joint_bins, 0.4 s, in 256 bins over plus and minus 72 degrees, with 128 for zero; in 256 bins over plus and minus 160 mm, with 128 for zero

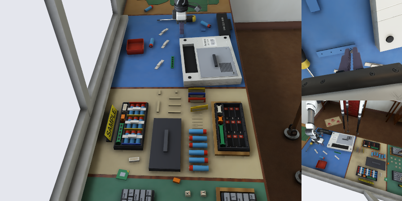R joints 50 96 -114 71 -76 70 16, 828 -192 798, -1 0 -100, -1 100 0, 8. Torso joints 638. Base. Camera 813 1228 1679, 11 -71 -69, -99 -7 -8

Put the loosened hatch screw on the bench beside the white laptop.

128 127 128 127 128 127 128 0 128 128 128 128
